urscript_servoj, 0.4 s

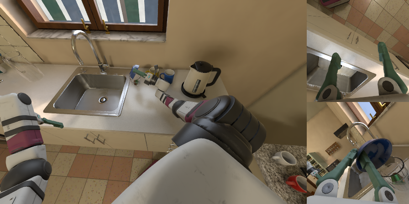R joints 24 25 42 -24 52 -76, 611 -335 182, 87 42 25, 43 -42 -80, 4. L joints 53 7 64 12 -115 14, 562 212 138, 0 0 -100, 0 100 0, 100. Torso joints 893. Camera 106 -48 622, 44 -39 -81, -66 -75 0
servoj([0.4143, 0.4365, 0.7379, -0.4228, 0.9053, -1.3312]) # right
rq_move(244) # right
servoj([0.9312, 0.1185, 1.1218, 0.2084, -2.0094, 0.2367]) # left
rq_move(0) # left
set_torso([0.893])

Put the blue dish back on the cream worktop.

servoj([0.2869, 0.5244, 0.9309, -0.6339, 0.9780, -1.3090]) # right
rq_move(255) # right
servoj([0.9298, 0.1185, 1.1255, 0.2080, -2.0108, 0.2368]) # left
